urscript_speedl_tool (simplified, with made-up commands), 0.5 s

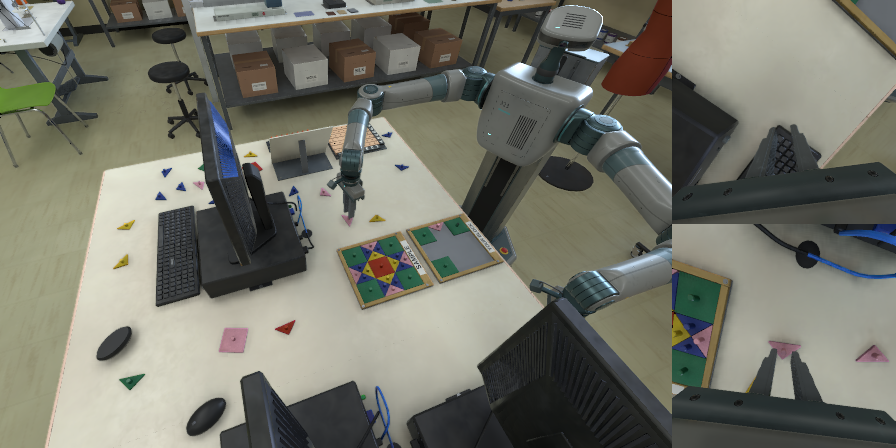R 55 912 841, 0 100 0, -48 0 88, 26. L 565 869 330, 0 100 0, 43 0 90, 26. Base. Camera 959, 0 76 65, 100 0 0

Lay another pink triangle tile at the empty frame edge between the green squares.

right: speedl(in_tool([0.002, 0.000, 0.030, 0.00, 0.00, 0.00]), a=5)
right: rq_move(203)
left: speedl(in_tool([0.000, 0.000, 0.000, 0.00, 0.00, 0.00]), a=5)
left: rq_move(204)
set_base([0.000, 0.000, 0.000])
